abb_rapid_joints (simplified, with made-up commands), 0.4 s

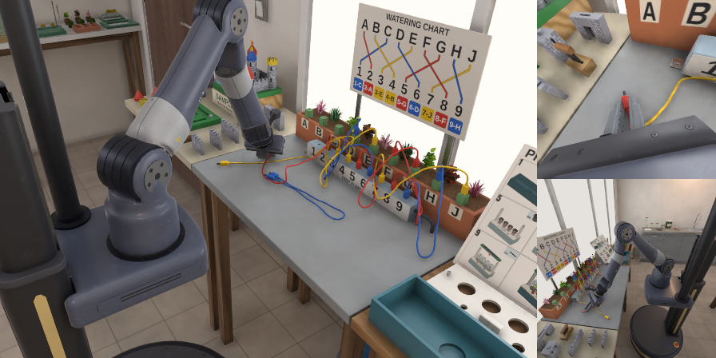R joints -23 56 96 141 21 24, 563 270 837, 54 48 -70, 66 -75 0, 12. Torso joints 518. Base. Camera -159 -787 1532, 48 70 -53, 83 -55 1
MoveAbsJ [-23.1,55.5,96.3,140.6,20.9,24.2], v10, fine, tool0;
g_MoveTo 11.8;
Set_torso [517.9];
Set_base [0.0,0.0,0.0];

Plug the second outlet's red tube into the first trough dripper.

MoveAbsJ [-17.1,46.7,103.2,114.6,27.0,24.0], v300, fine, tool0;
g_MoveTo 0.0;
Set_base [0.0,-0.1,0.0];
